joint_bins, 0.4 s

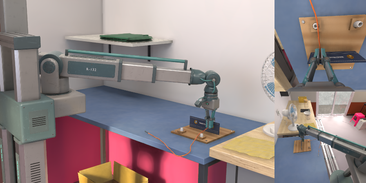R joints 34 85 137 146 0 -85 137, 661 -416 57, 0 0 -100, -16 99 0, 3. Torso joints 702. Base. Camera -646 -1676 622, 56 80 -22, 82 -57 0

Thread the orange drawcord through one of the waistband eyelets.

127 127 129 129 128 129 129 0 128 128 128 128
